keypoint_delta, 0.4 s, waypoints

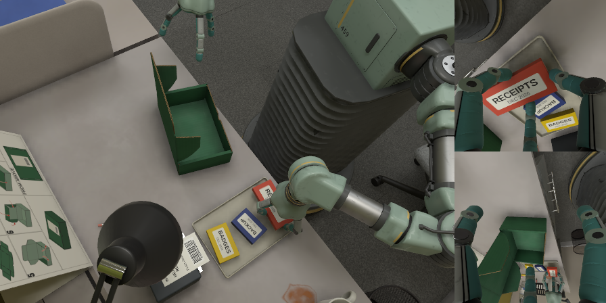R -4 741 703, -7 95 -29, 97 0 -24, 142, tips 0 -82 146, 71 41 147, -71 41 147. L 249 860 253, 0 100 0, 47 0 -88, 63, tips 0 40 146, 34 -19 146, -34 -19 146. Base. Camera 1660, 12 89 44, 99 -13 0

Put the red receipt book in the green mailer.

R501500500t500501500i500500500m500500500 L478441529492499512508499486t500487497i482509495m518509495 B500500500
